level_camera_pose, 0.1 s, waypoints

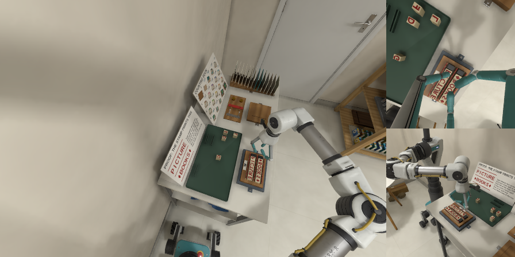R 347 822 383, 0 100 0, 94 0 -33, 14, tips 0 -9 204, 13 8 146, -14 8 146. Camera 935, 0 84 54, 100 1 0
R587706346500600500594500467014t500500500i500500500m500500500

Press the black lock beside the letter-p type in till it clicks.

R587697340500600500594500467009t500508497
